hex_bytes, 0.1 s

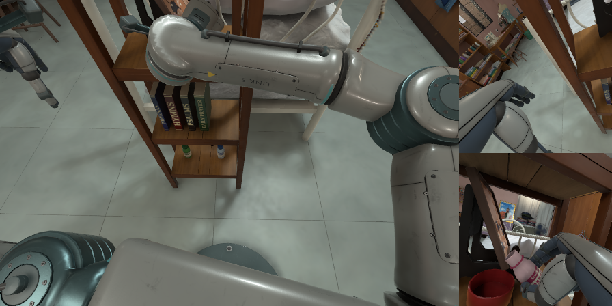R -85 269 492, -22 73 65, 48 -50 72, 31, tips 17 22 122, 24 69 122, 10 67 127, -8 28 65, -17 31 57. L -365 282 332, 0 100 0, 57 0 -82, 93, tips 15 10 122, 21 -103 119, 4 -105 123, -13 -106 119, -28 -102 98. Camera 1162, 0 86 52, 100 0 0

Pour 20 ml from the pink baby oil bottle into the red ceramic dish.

80181C8097FB7A07C1D31800800800800800800800800800800800800800800800800800800800800800000800800800800800800800800800800800800800800800
